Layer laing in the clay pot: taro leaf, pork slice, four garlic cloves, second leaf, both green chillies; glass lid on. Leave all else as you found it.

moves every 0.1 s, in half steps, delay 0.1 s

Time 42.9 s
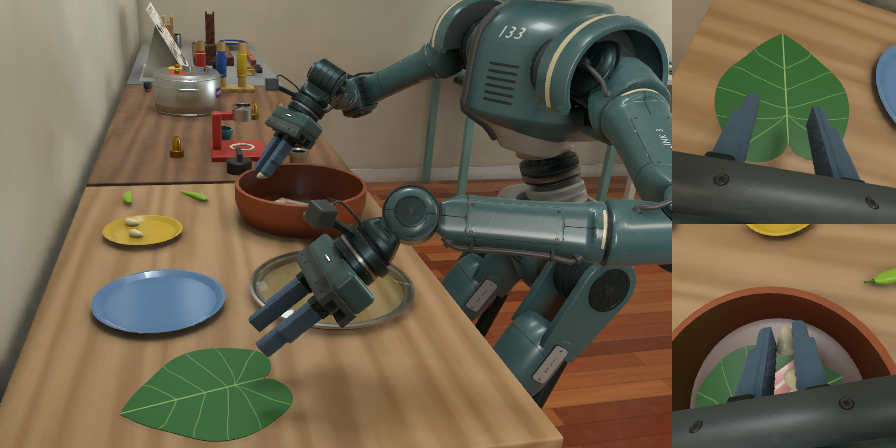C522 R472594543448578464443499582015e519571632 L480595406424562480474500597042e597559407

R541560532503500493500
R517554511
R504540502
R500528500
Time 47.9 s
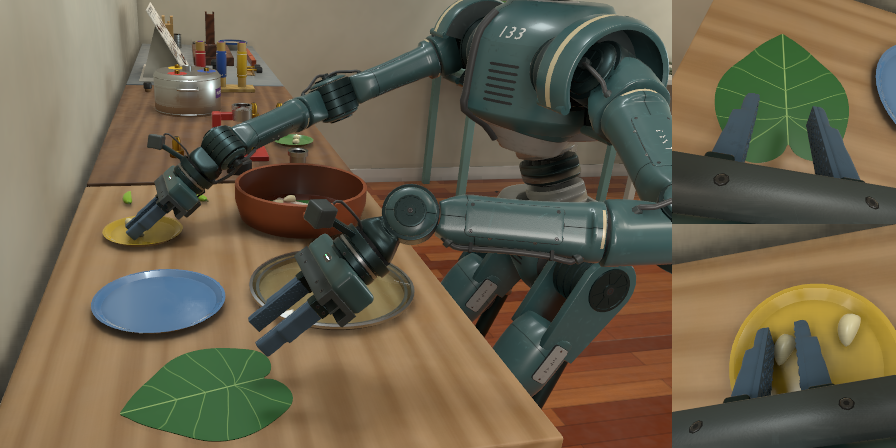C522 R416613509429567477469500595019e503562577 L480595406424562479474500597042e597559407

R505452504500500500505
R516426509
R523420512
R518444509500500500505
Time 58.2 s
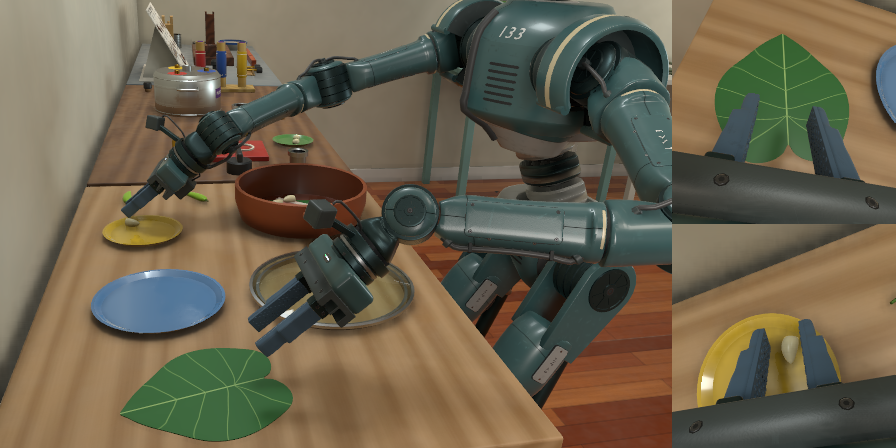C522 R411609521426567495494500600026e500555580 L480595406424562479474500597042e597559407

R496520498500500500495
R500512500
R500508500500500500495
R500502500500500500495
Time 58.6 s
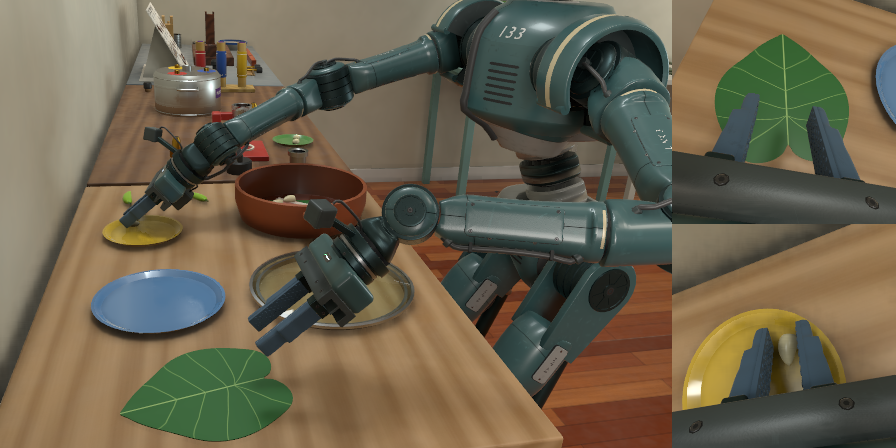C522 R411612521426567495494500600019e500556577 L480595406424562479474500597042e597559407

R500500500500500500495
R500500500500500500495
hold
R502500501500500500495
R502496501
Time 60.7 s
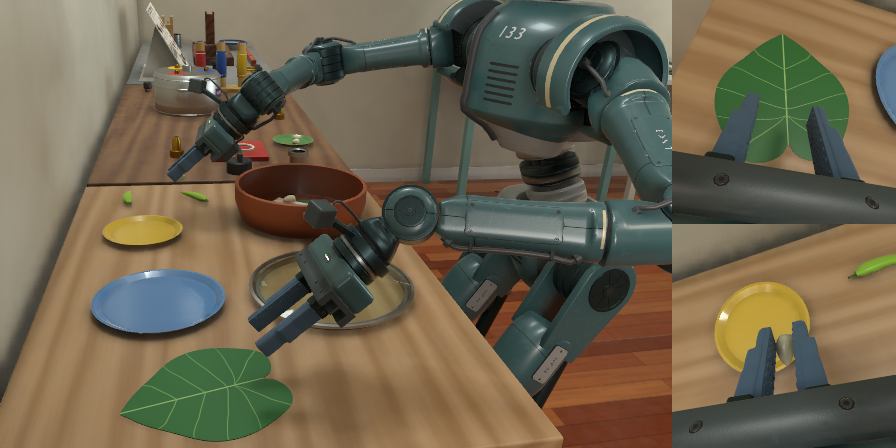C522 R434592526429570491487499599016e497548602 L480595406424562480474500597042e597559407

R608506527503488488500
R608506527504488491500
R609506525504488491500
R609508525502488490500
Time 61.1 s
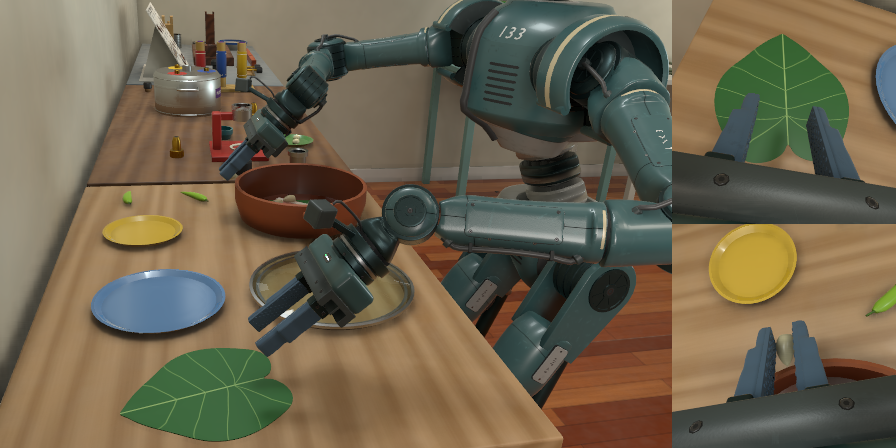C522 R456592532434574486478499598016e500548614 L480595406424562480474500597042e597559407

R609510525502488490500e514502536
R608518527504488491500e513504527
R604526525504490491500e512512522
R590542522501492492500e514524519
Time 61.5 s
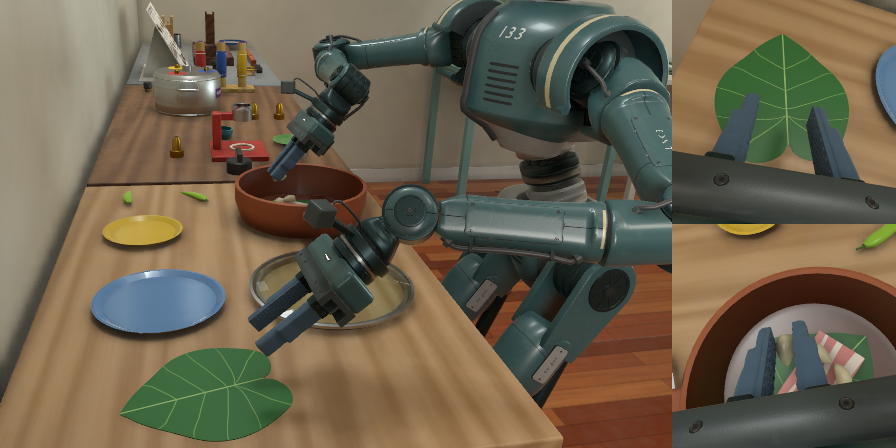C522 R478594537440578482470499595016e503548621 L480595406424562479474500597042e597559407

R573554517500494494500
R543556511502496496500
R517550505
R502538501
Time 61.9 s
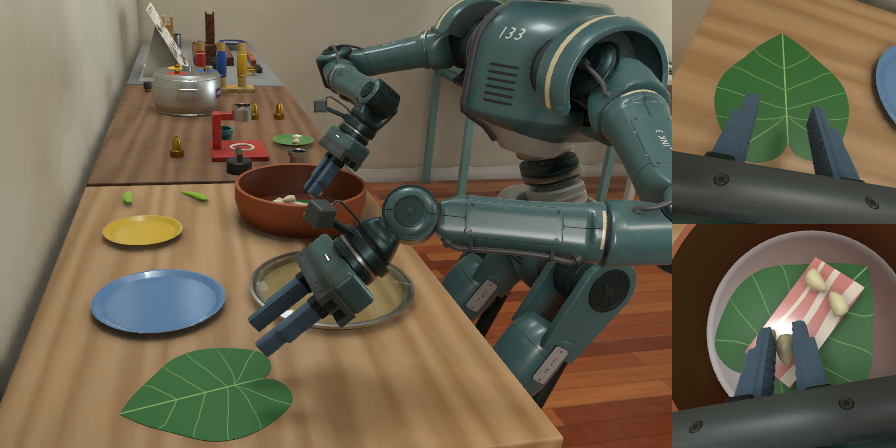C522 R493603540444581480465500594016e506554624 L480595406424562479474500597042e597559407

R501526498
R501512498
R500508500501500498510
R499506502501500498507
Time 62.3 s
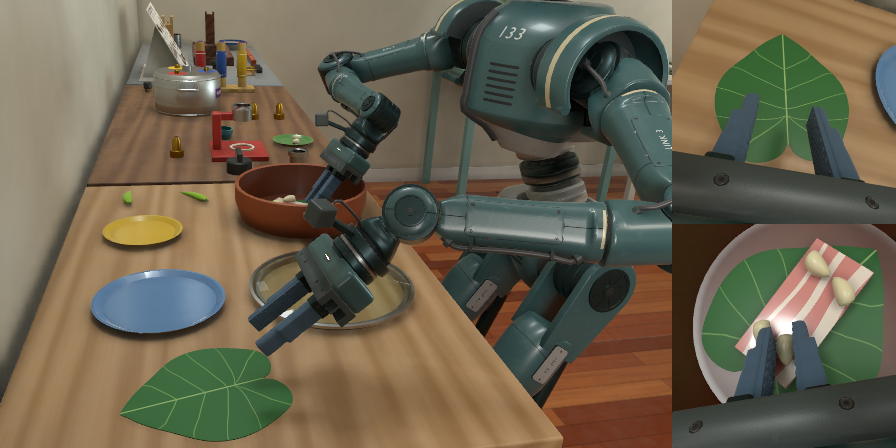C522 R494608540444581480465500594016e507557624 L480595406424561479474500597042e597559407

R497504501
hold
hold
hold
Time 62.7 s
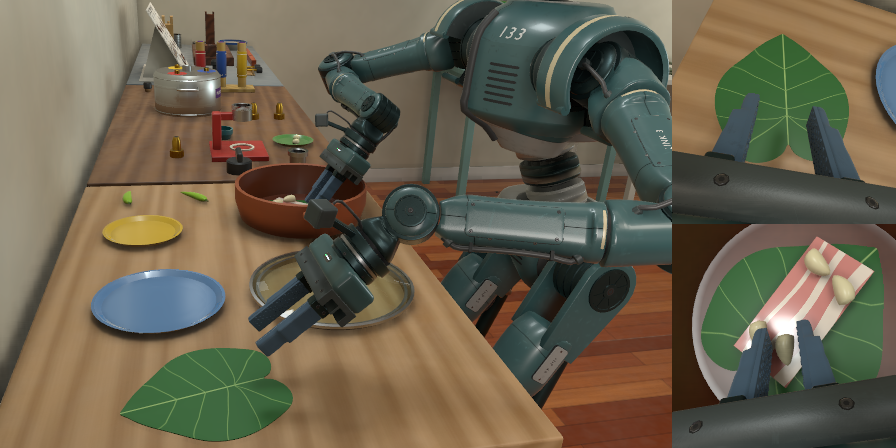C522 R494609540445581479465500594023e507557624 L480595406424562479474500597042e597559407

L474514496
L449528492
L431548489
L432556487
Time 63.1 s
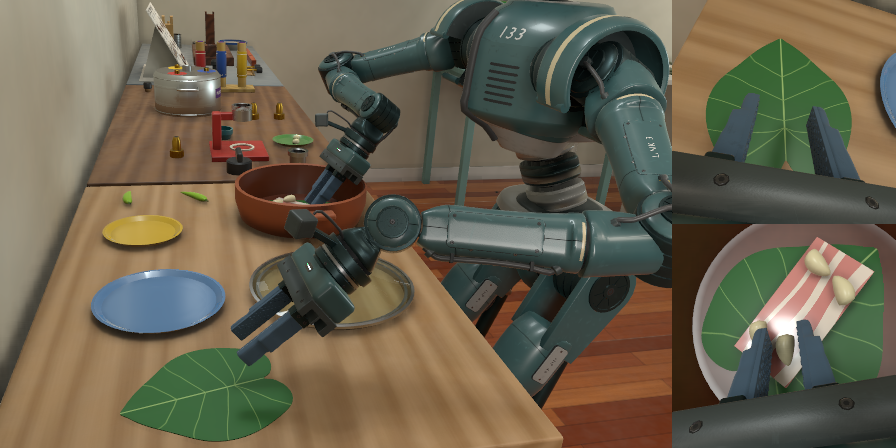C522 R494609540445581479465500594023e507557624 L473599405424562480474500597042e592563409

L450558490
L474550496e474518517
L493536497
L498522499
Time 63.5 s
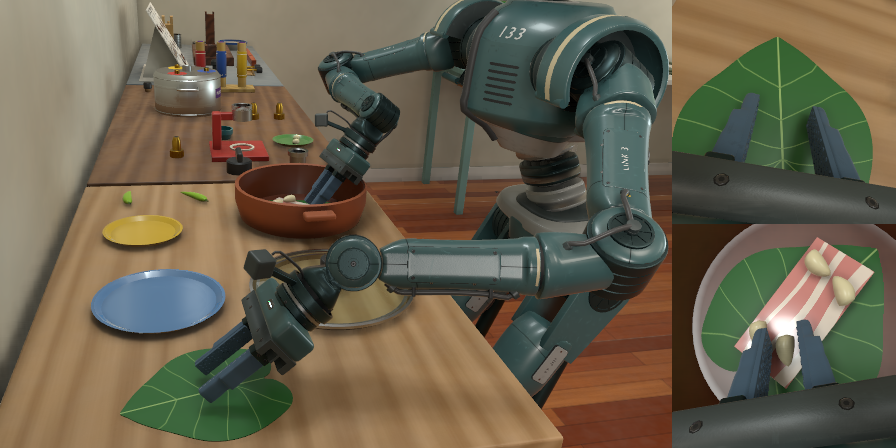C522 R494608540445581479465500594023e507557624 L464610404424562480474500597042e582570415

L500512500
hold
hold
R494482504 L500510500501500498491
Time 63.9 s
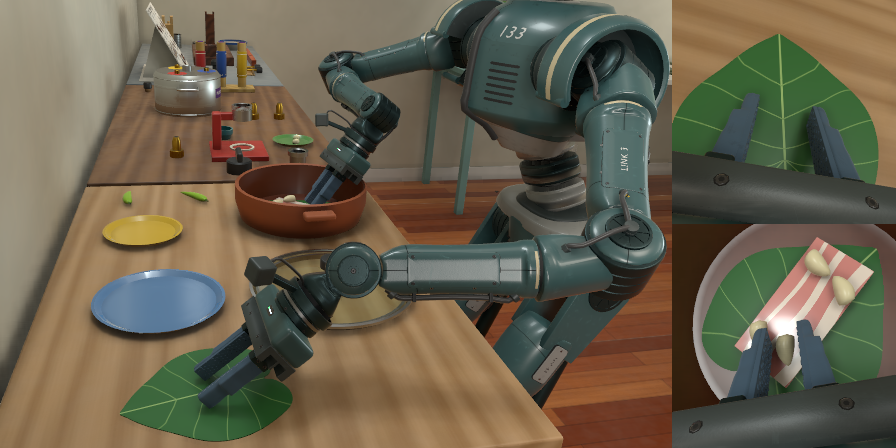C522 R494608540445581479465500594023e507557624 L464611403423561480474500597042e582570415

R485458509502498501500 L498510499
R459446520498496504500 L498512499501498498491
R436448535497492507512 L500512500501498498491
R417454544496490509500e531452571 L502512501501500498491
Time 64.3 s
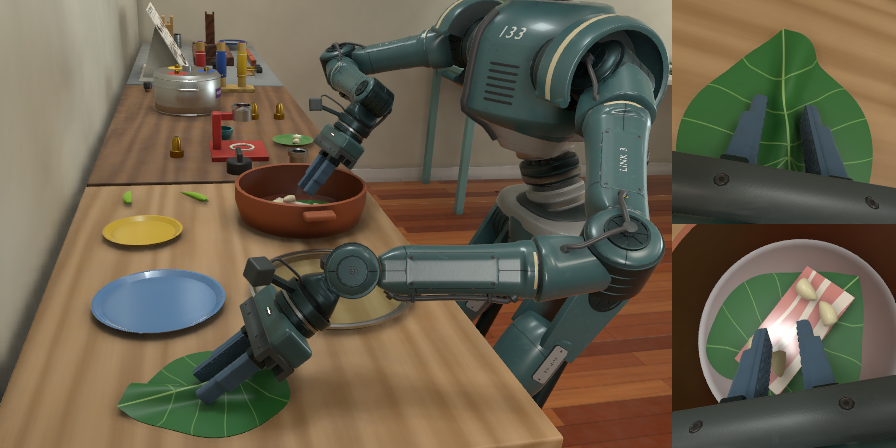C522 R488600543444580478463500593023e507553628 L464611403423561479474500596027e581571415

R411460548495488511500e539454570 L502512501501500498491
R409464549493488512500 L502512501501500498491
R411468550493488512500 L502512501502500496492
R411470550493486512500 L502512501502500496494
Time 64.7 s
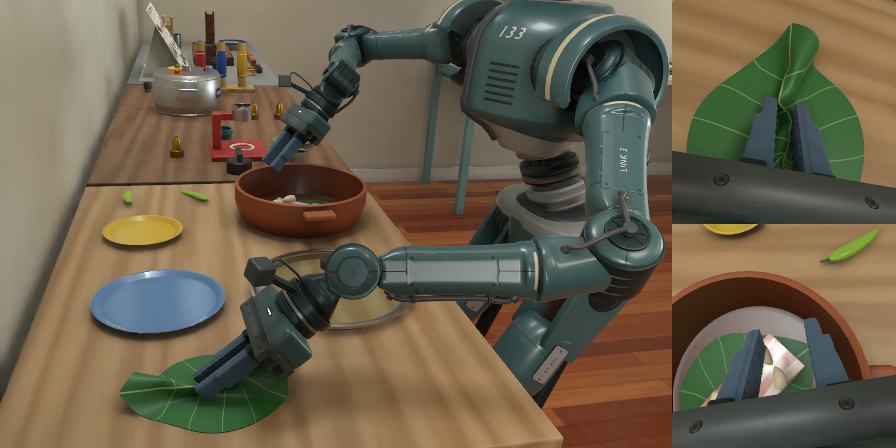C522 R470592554440574470456501590035e515544642 L464611403423560479474500596011e582571415

R409470549495486513500 L502512501502500496496
R409472549495488513500
R411474548495488511500 L502512501501500498497
R422480544494490509500
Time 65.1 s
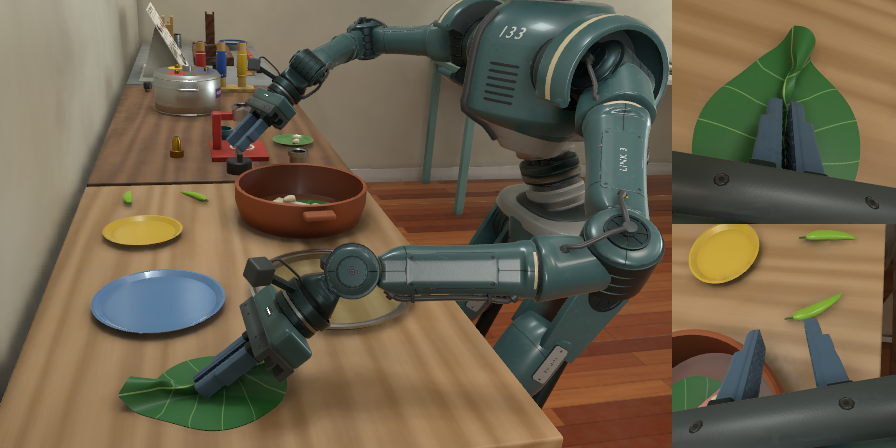C522 R452586564437567461448500585035e522540650 L464611403423560479474499597003e581571415

R436482536497494507500e503488503 L502508501
R462490519e496486498 L502494501
R485496505e498496499 L501472503502500496497
R498500499500500500500 L501438507
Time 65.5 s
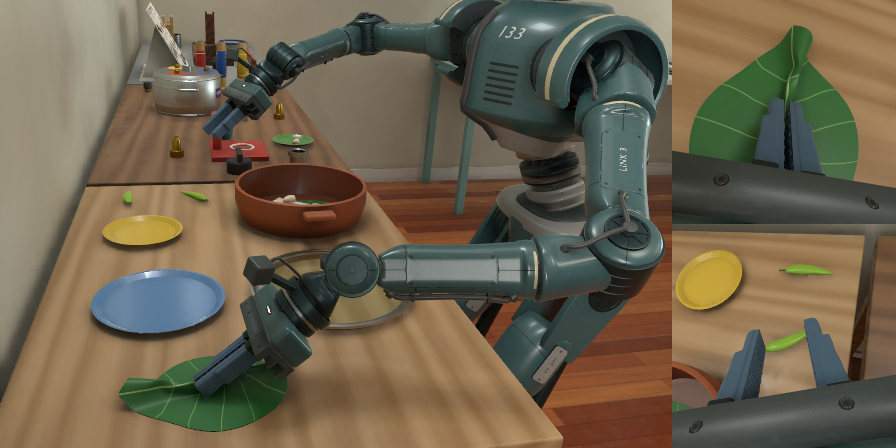C522 R440584571436564457444499583035e523537651 L464610403424561480474499596003e582571415

L503412514
R502502501 L503412519
L501424518
L500456511
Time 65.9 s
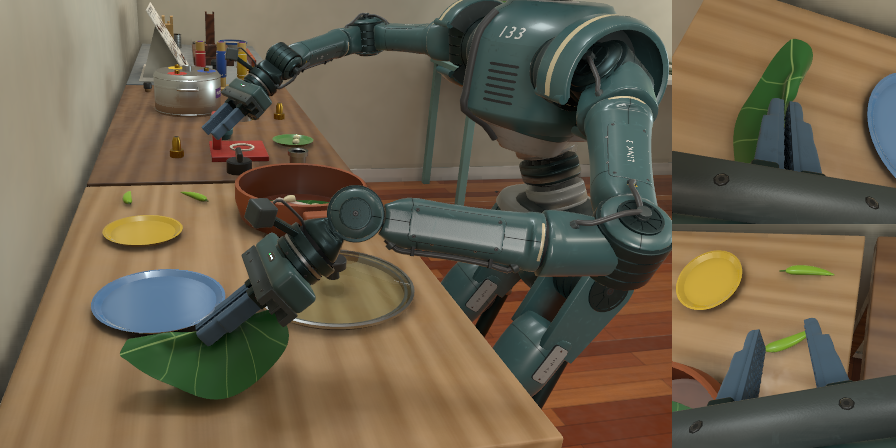C522 R440583571436564457444500583035e523538651 L465593406424562480474499597003e582566412

L500484504
hold
hold
hold
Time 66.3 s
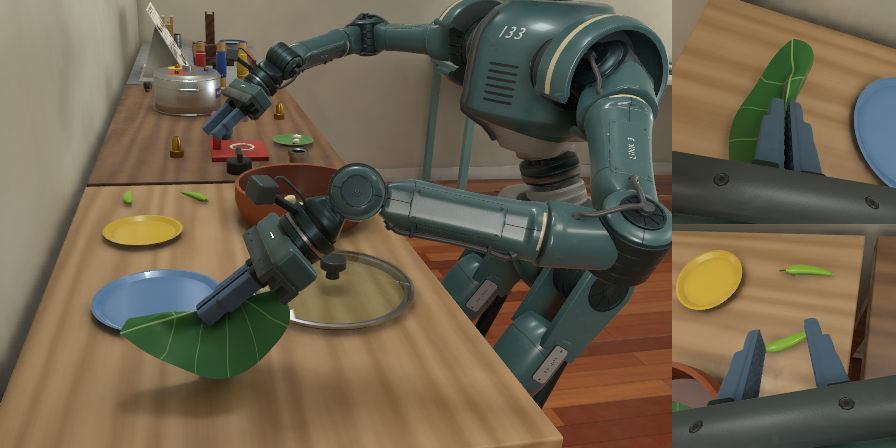C522 R441583571436564457444500583035e523538651 L465589407424562480474499597003e582564412

hold
hold
hold
hold
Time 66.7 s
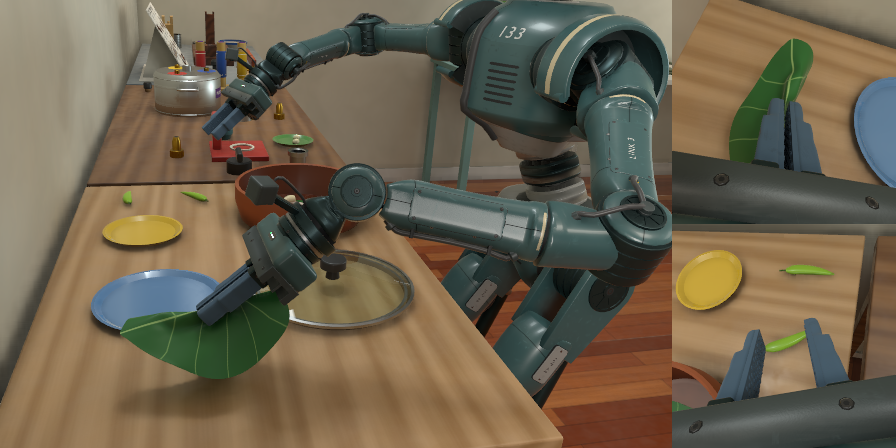C522 R441584571436564457444500583035e523538651 L465590407424562480474499597003e582564412

hold
hold
hold
hold
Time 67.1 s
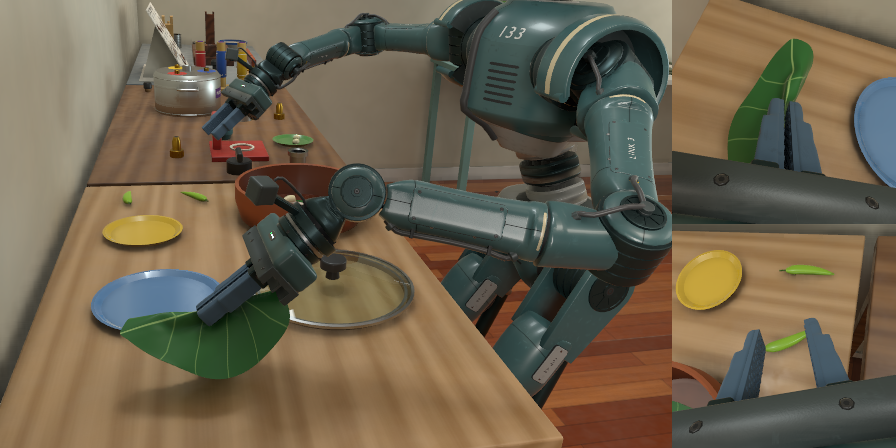C522 R441584571436564457444500583035e523538651 L465590407424562480474499597003e582564412

hold
hold
hold
hold
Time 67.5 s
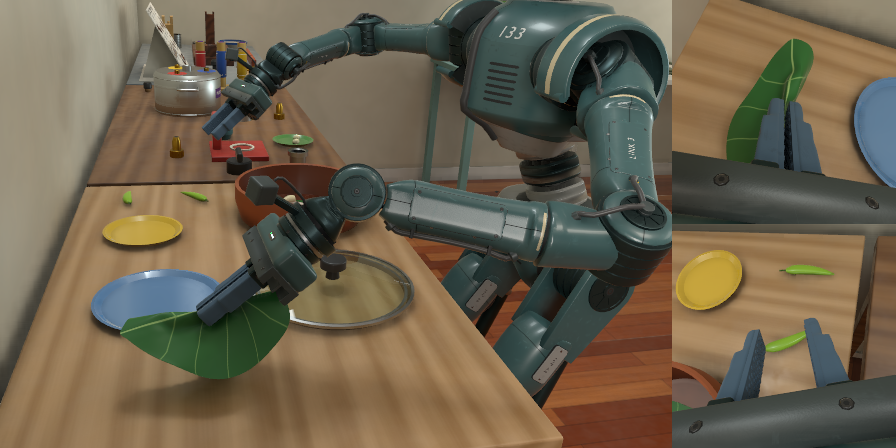C522 R441584571436564457444500583035e523538651 L465590407424562480474499597003e582564412

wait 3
L501470513500504500504
L504442532498508499500
L507432561498512499500
L511446589501514498500
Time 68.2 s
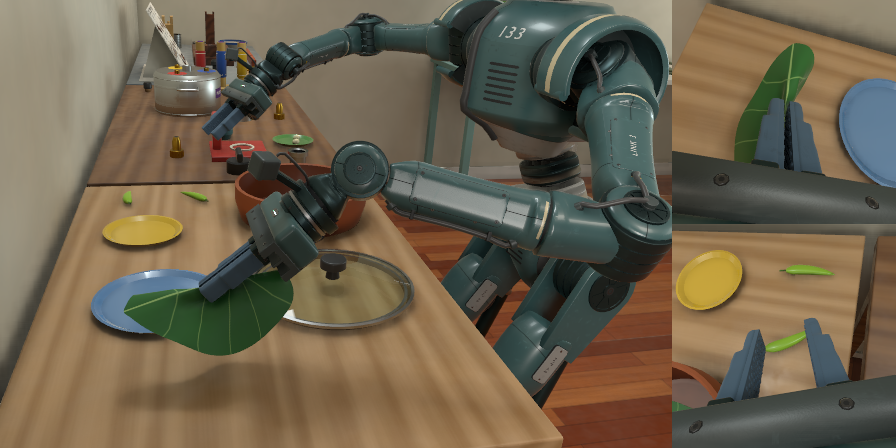C522 R441583571436564457444500583035e523538651 L465582412423562482477500597003e581562411

L513460607502516496500
L514472614500518496500
L515482616499520497500e480502507
L517490617501522498500
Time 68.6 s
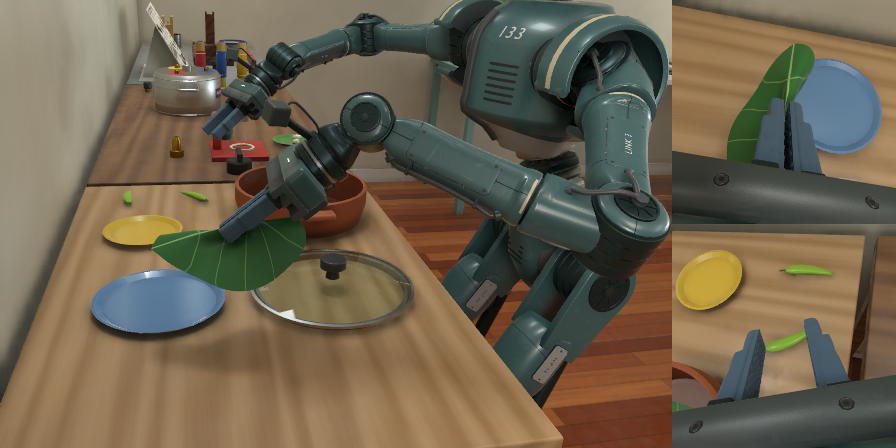C522 R441584571436564457444500583035e523538651 L468574433423563491489501599003e579562412

L517494617501522498500
L516496619500524496500
L516498619500524496500
L517500617502524496500
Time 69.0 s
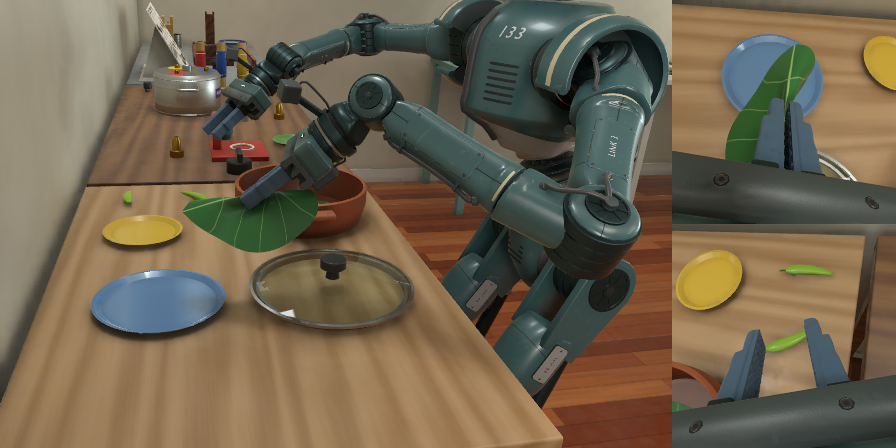C522 R441584571436564457444500583035e523538651 L472573458424565503505501600003e573564414

L519502618501524498500
L518502620499524497500
L517500617499524497500
L517500617500524496500
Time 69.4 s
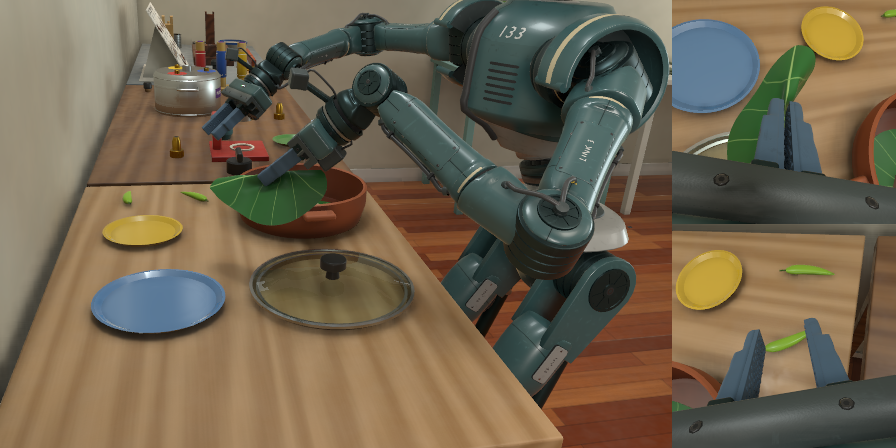C522 R441584571436564457444500583035e523538651 L476573483426566516522501598003e563568421

L519502618502522496500
L519502618501522498500e444506553
L519504618501522498500
L518508615499522497500
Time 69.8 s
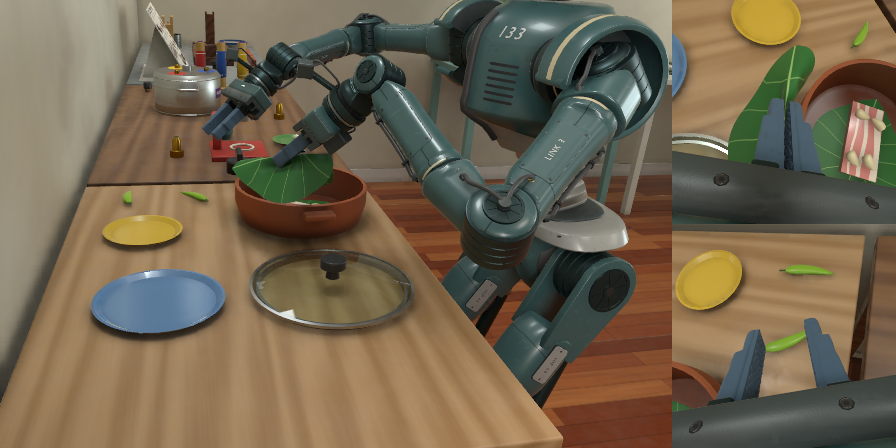C522 R441584571436564457444500583035e523538651 L480573507431567527537501593003e552570432

L518514615499520497500
L519520613501518498500
L518534609501518498500
L518550598501516498500
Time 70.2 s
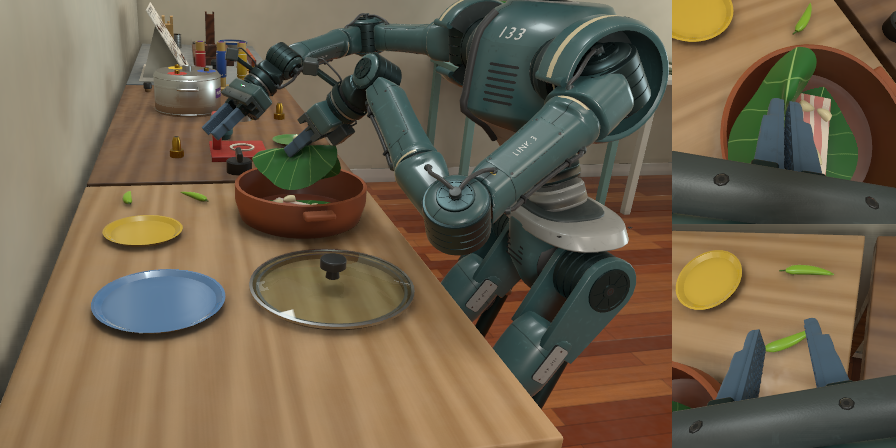C522 R441583571436564457444500583035e523538651 L484576531437569536550500587003e542572445

L513568570501512498500
L509578542501508498500
L504572517
L502554505500502500540
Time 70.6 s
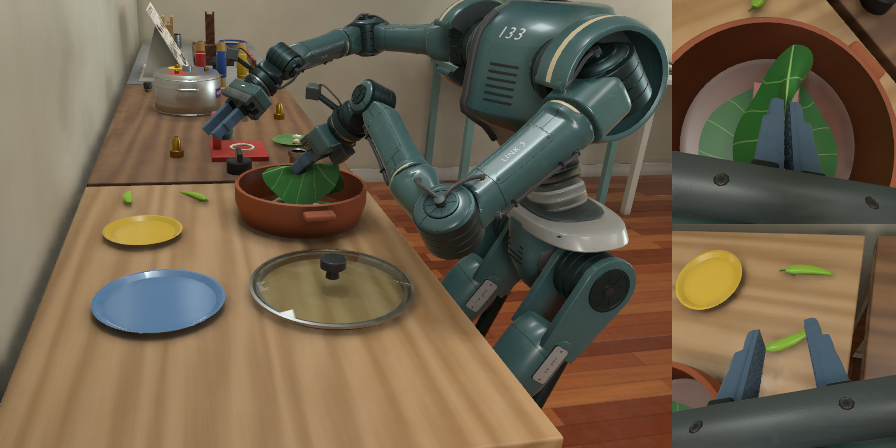C522 R441583571436564457444500583035e523538651 L486590544441569541556500583003e542578455

L501536498500500500540
L501526498500500500540
L501520498500500500540
L501518498
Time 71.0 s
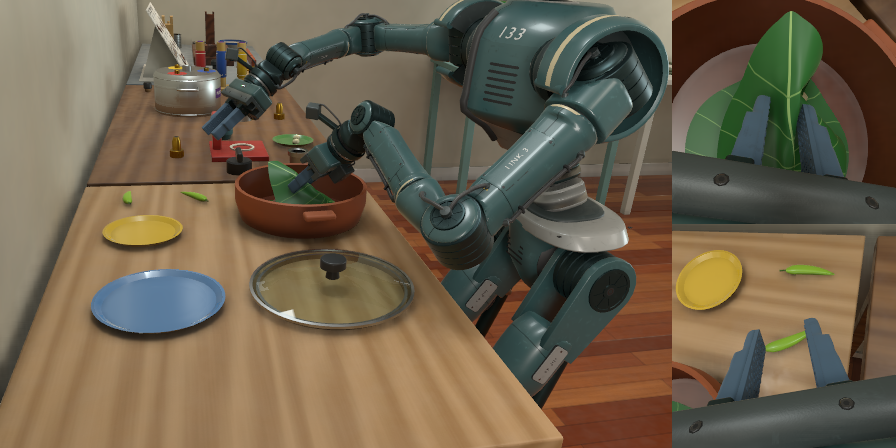C522 R441584571436564457444500583035e523538651 L486598544441569541557500582030e545582454

L500514500
L500512500
L500508500
hold
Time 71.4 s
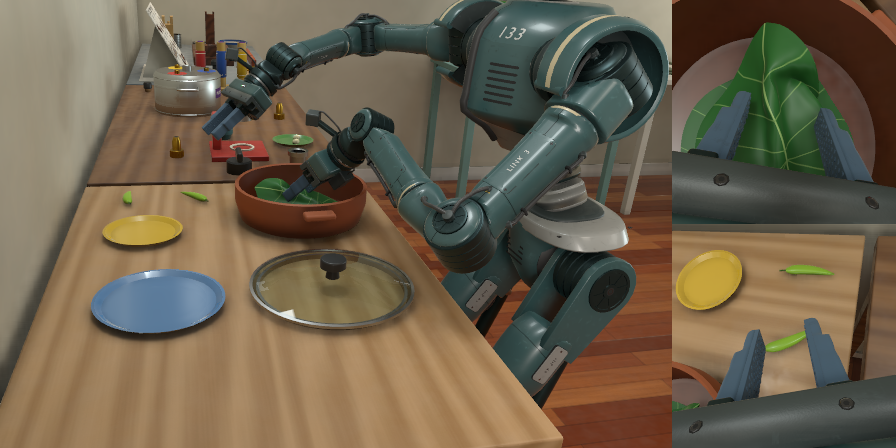C522 R441584571436564457444500583035e523538651 L486601544441569541557500582056e546583454

hold
hold
hold
R504512491500512496500 L499470497
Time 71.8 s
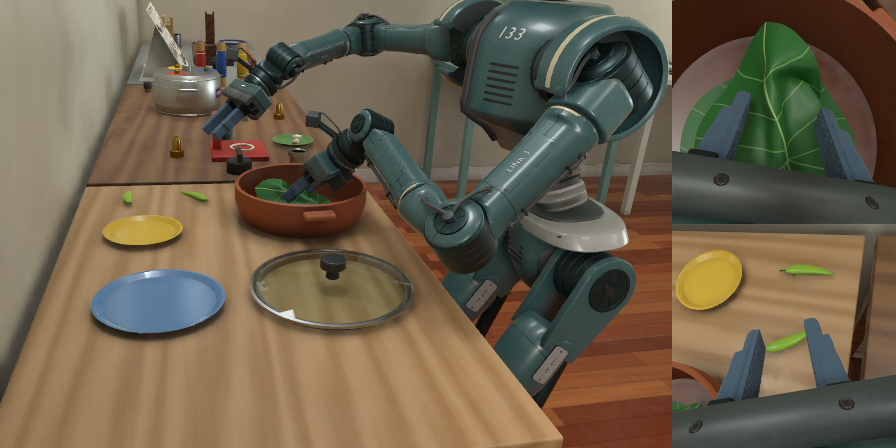C522 R441584571436564457444500583035e523538651 L486601544441569541557500582056e546583454

R507522483501526492500 L502444490500498500500
R506524479501534492500 L508438458500494500500
R505522483499536491500 L518456423500490500504
R507520483500534489500e470508468 L524474398500486500500
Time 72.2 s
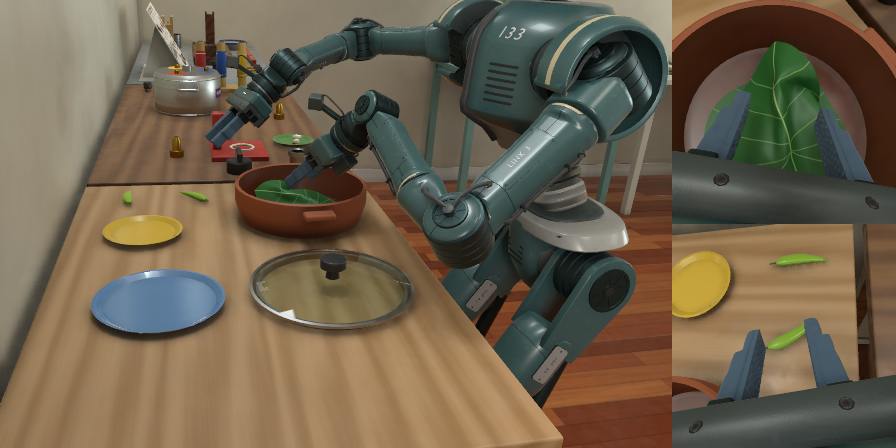C522 R442588568433567470460501592035e519540648 L487591538439569539554500584056e545580452

R508518486500534489500e468504463 L528490388500484500500
R507518488501536492500 L528498384499482502500
R507520488501536492500 L526500383501482503500
R508520486502534490500 L526500383500480500500
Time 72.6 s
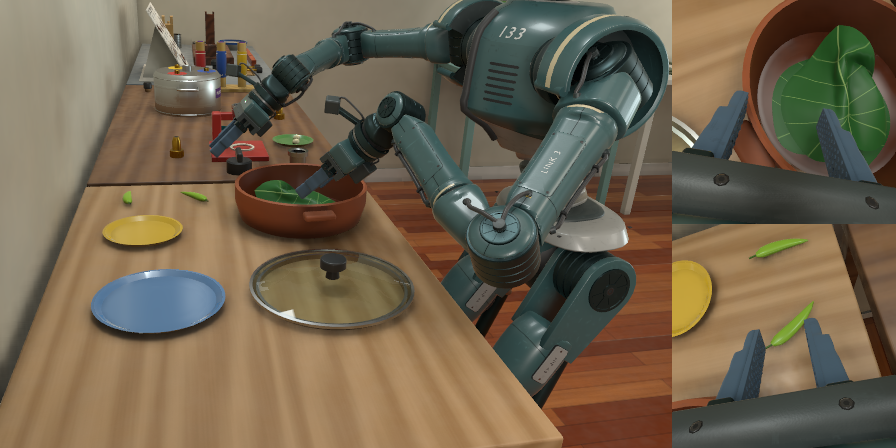C522 R443592565432572487484503599035e513542640 L493589515435569532544500590060e556578435

R507518488500534489500 L528500384500480500500e584464420
R509518489500534489500 L528500384500480500500
R510518487500534489500 L526500383500482500500
R510520485502534490500 L526500383500484500500
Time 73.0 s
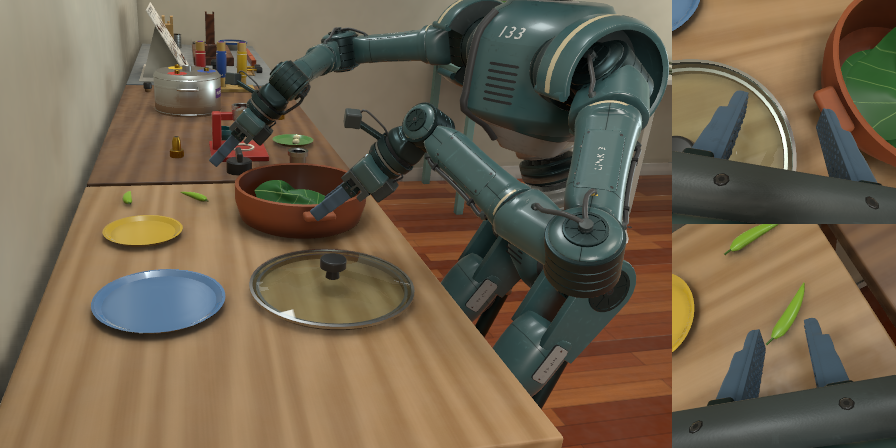C522 R445595562436577504509503600035e507545631 L499589491431568523531500595060e574572418

R510522485502536490500 L527502386499484502500
R512524481500534489500 L526508400499486502500
R513524479499532491500 L523512423500490500500
R508516486500520494500 L512510455
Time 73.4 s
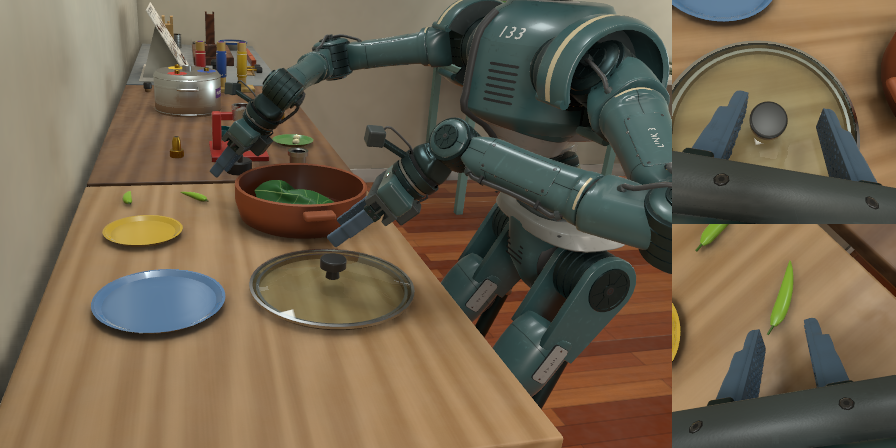C522 R447600558445581519533501594035e502548620 L504590469428568516521500598060e595558407

R502506494501508498500
L501502498
R500500500
hold
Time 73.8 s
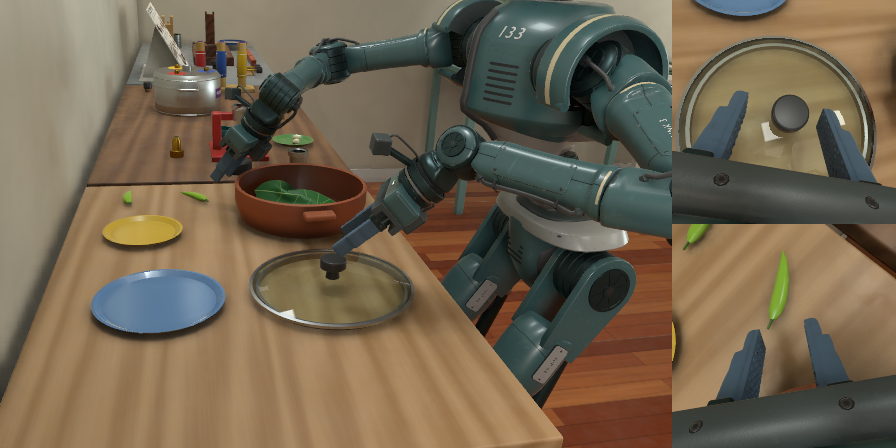C522 R448601557447582523540500592035e501549615 L505591465428568515520500598060e600553406

R497502501
R477510510499500497500
R452520517498500495500
R437534522497500492500
R434546523496500490500
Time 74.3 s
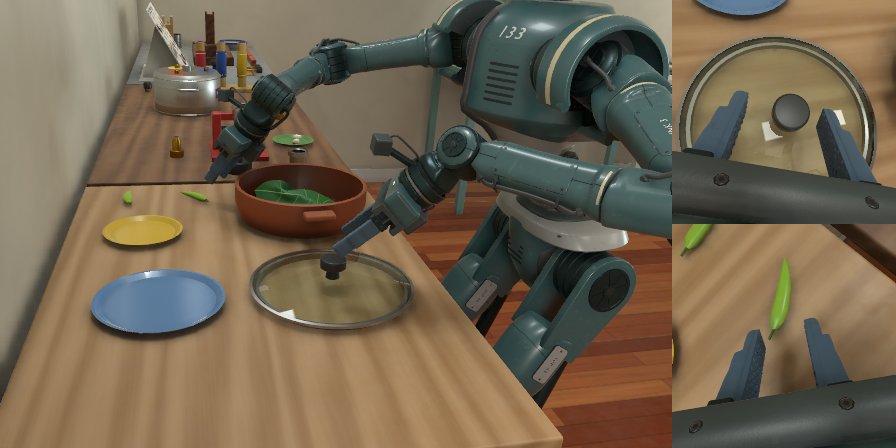C522 R443603559449583522540500592035e501550615 L505591465428568515520500598060e600553406

R454550518
R477546508
R494534500
R497520501500498500495
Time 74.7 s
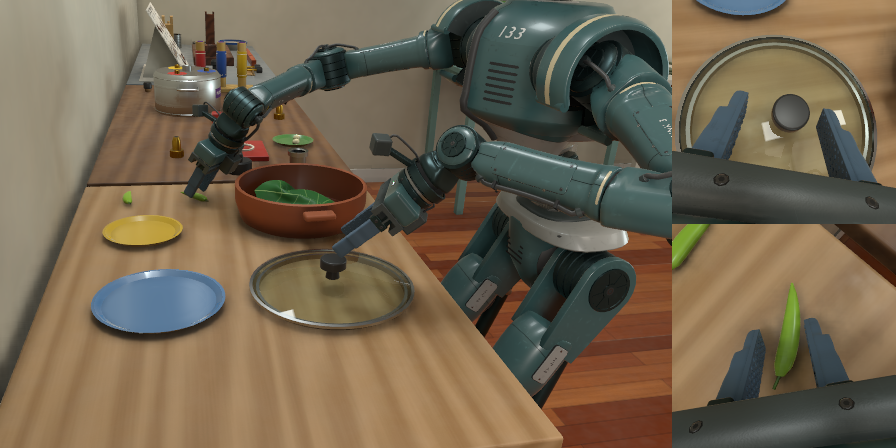C522 R434613563453586521540500592035e501553612 L505591465428568515520500598060e600553406

R500510500
R498510499498500499495
R499512497
R498512495497498501495
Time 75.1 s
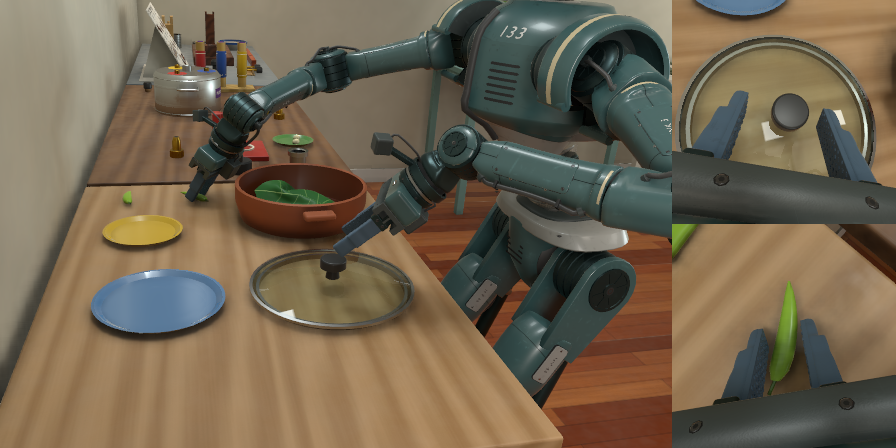C522 R434615563453586521540499592029e501554612 L505591465428568515520500598060e600553406

R498512495497498501500
R496512494497498501495
hold
R497512492496498500495
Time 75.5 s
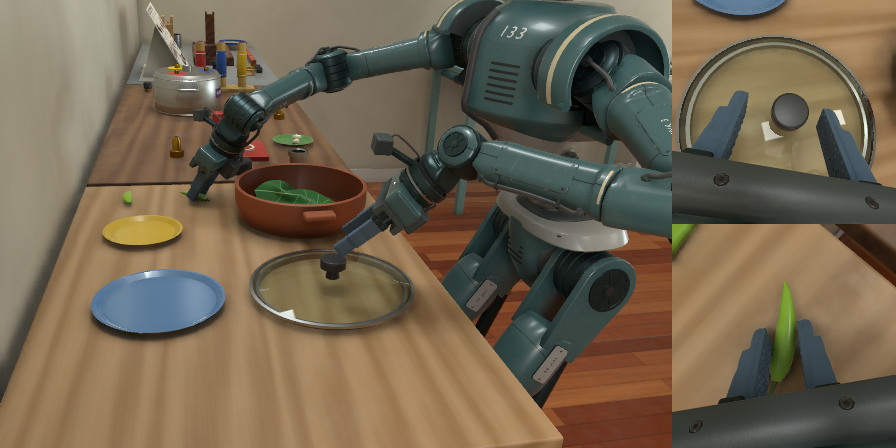C522 R434615564453585522540499592024e501554612 L505591465428568515520500598060e600553406

hold
R496512494498498499495
hold
R497508492497498501495
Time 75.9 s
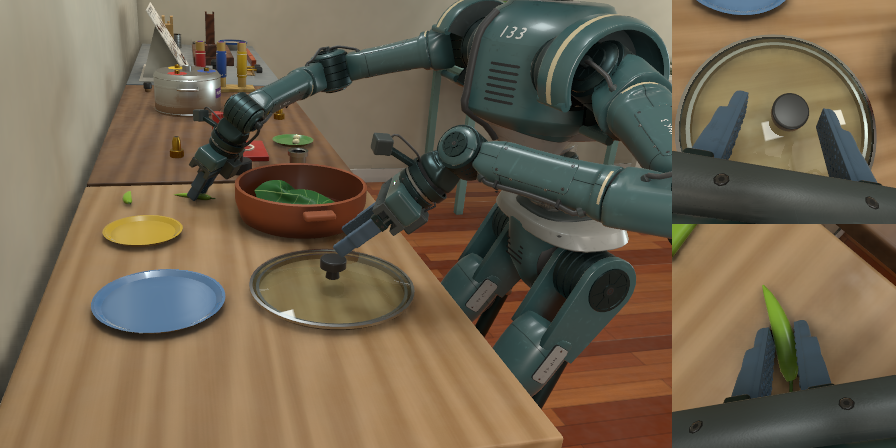C522 R434615564453586522540499592018e501554612 L505591465428568515520500598060e600553406

R498498495
R500482496497500501495
R506456496498500499505e496476509
R514436497500500500505e495466513
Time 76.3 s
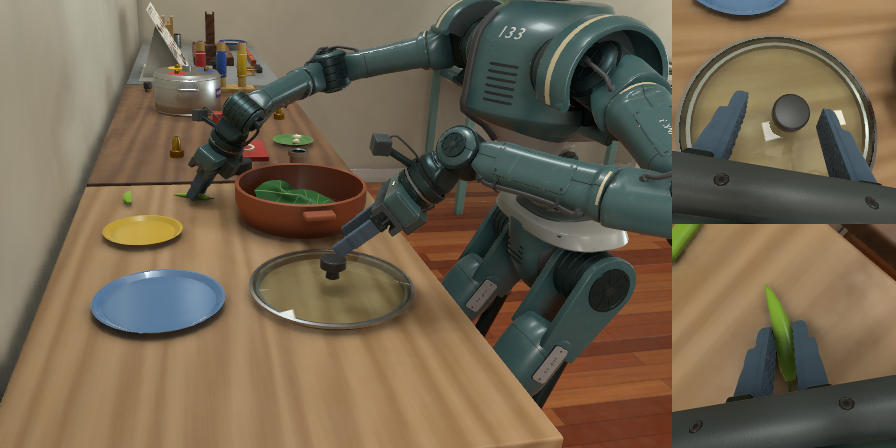C522 R434613562452586521539500592016e501553612 L505591465428568515520500598060e600553406

R519434495
R520446493500500500505
R512468496
hold
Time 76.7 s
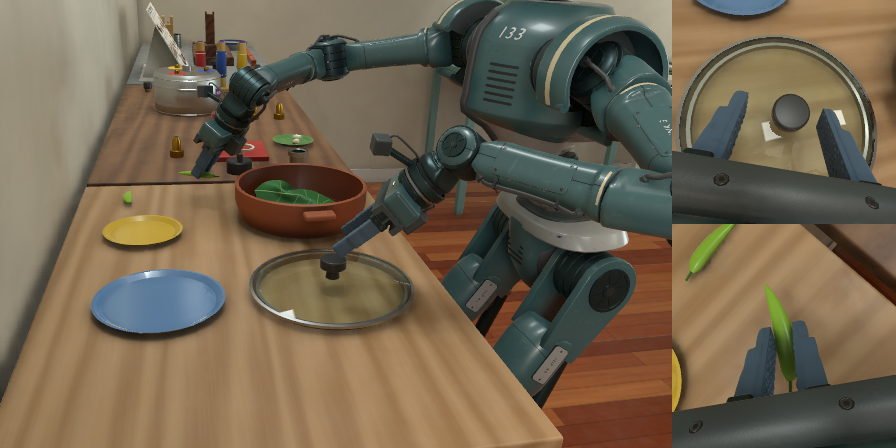C522 R437601562452586520539500592016e500547615 L505591465428568515520500598060e600553406

R500498500
hold
R503496499500498500504
R514480493500488500500
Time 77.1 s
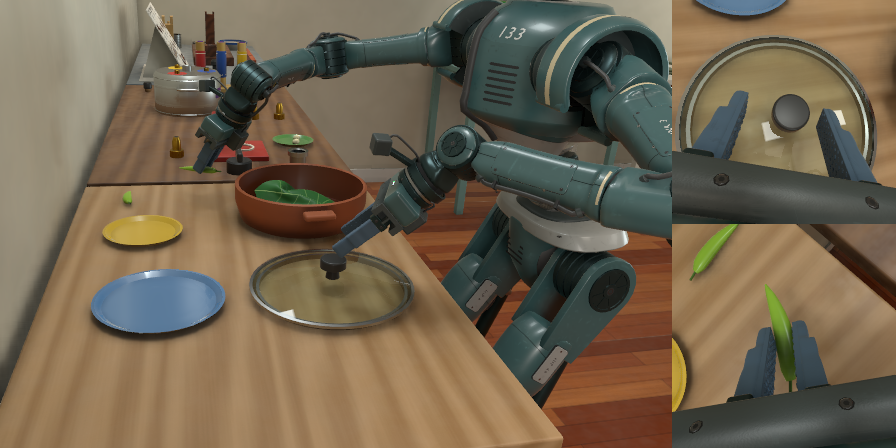C522 R437599561453586520539500592016e500547615 L505591465428568515520500598060e600553406

R529464488500476500500
R546464482500466500500
R554476479500462500500
R557486476500462500500
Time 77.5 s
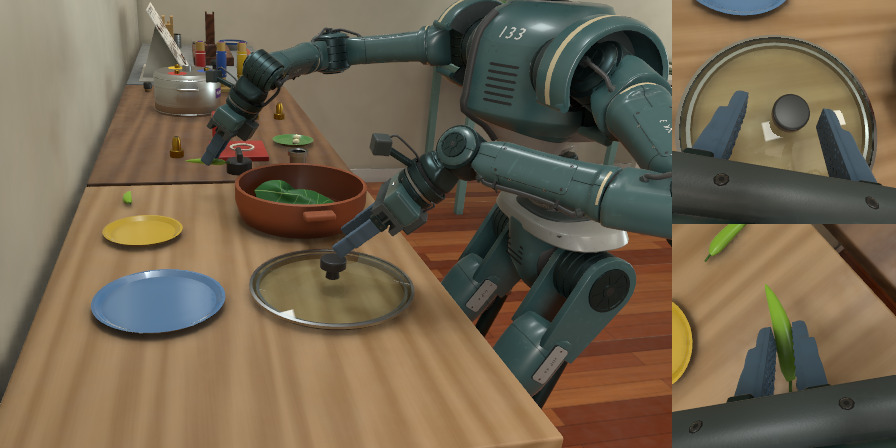C522 R443594559450586513525500597016e501544620 L505591465428568515520500598060e600553406

R557492478501462498500
R555498477501460498500
R552500478500460500500
R552502478500460500500
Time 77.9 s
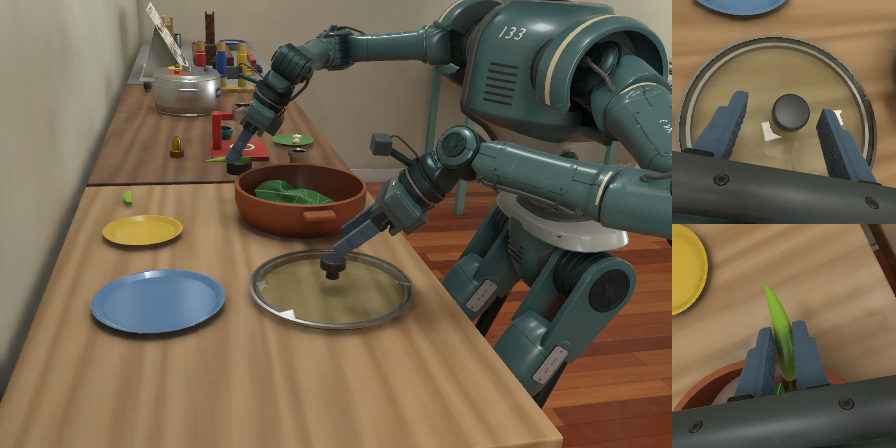C522 R455591554449586499497500600016e504544626 L505591465428568515520500598060e600553406

R554502479500460500500
R555504477500460500500e512496522
R557506478500462500500e510492517
R557510476500462500500e510498517
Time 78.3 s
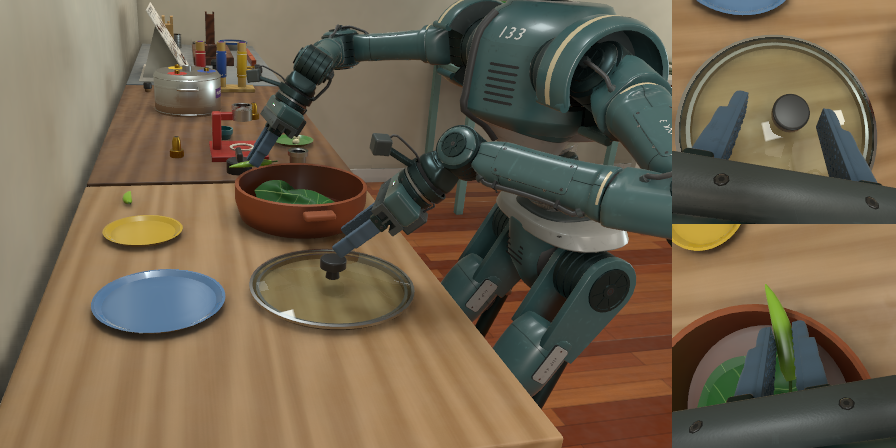C522 R466592549451586484469500595016e507544632 L505591465428568515520500598060e600553406

R559516477500460500500
R561528477501460498500
R558542478501464498500
R538550485500478500500
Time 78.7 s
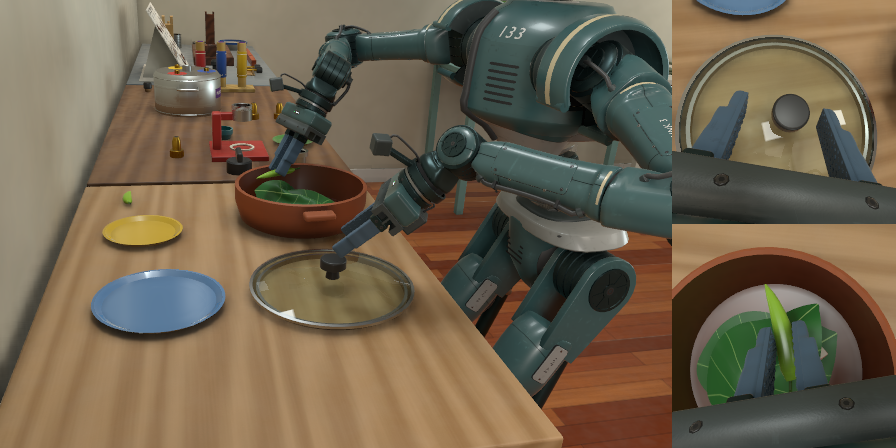C522 R478595544458586471444500583016e509544635 L505591465428568515520500598060e600553406

R516548493500490500500
R503538499
R498526499
R498514499
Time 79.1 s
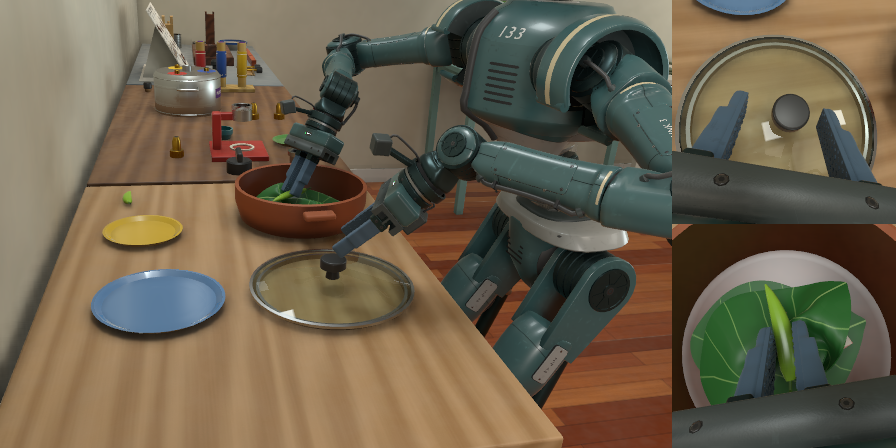C522 R483604543461586467435500576016e511549635 L505591465428568515520500598060e600553406

R500504500500500500510
R500500500500500500507
hold
hold
